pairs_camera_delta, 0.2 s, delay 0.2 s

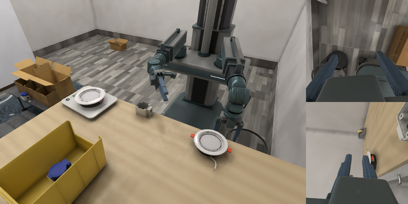R 49 -27 720, 19 63 -75, 0 77 64, 22. L 333 164 841, 1 79 61, -96 -15 21, 80. Camera 1262, -1 -79 -61

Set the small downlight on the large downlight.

R: position x=+87 y=+28 z=-36 rotation rx=+0.3 ry=-5.7 rz=-4.1 | L: position x=+0 y=+0 z=+0
